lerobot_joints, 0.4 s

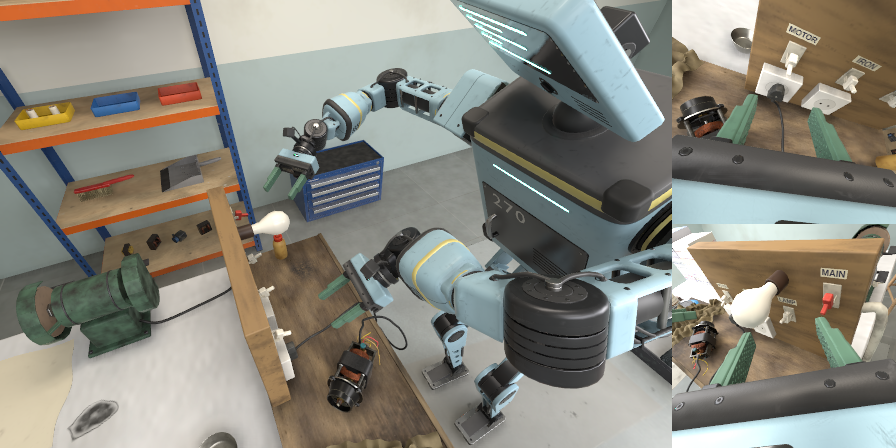R joints 61 89 -48 106 -29 21 109, 543 -408 273, 75 57 -35, 61 -80 1, 70. L joints 122 1 -117 103 32 -79 126, 547 -60 191, 83 -8 -55, 1 -99 16, 60. Torso joints 413. Camera 689 320 780, -29 -69 -66, -91 41 -3
{"right_j1.pos": 60.9, "right_j2.pos": 89.4, "right_j3.pos": -48.2, "right_j4.pos": 106.2, "right_j5.pos": -29.2, "right_j6.pos": 20.8, "right_j7.pos": 108.7, "right_grip.pos": 64, "left_j1.pos": 121.9, "left_j2.pos": 1.2, "left_j3.pos": -116.6, "left_j4.pos": 103.0, "left_j5.pos": 32.1, "left_j6.pos": -79.0, "left_j7.pos": 126.3, "left_grip.pos": 54, "t1.pos": 412.6}

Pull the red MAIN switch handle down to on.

{"right_j1.pos": 60.6, "right_j2.pos": 90.4, "right_j3.pos": -48.2, "right_j4.pos": 106.8, "right_j5.pos": -27.3, "right_j6.pos": 20.8, "right_j7.pos": 107.1, "right_grip.pos": 64, "left_j1.pos": 121.9, "left_j2.pos": 1.2, "left_j3.pos": -116.6, "left_j4.pos": 103.1, "left_j5.pos": 32.1, "left_j6.pos": -79.0, "left_j7.pos": 126.3, "left_grip.pos": 54, "t1.pos": 412.6}
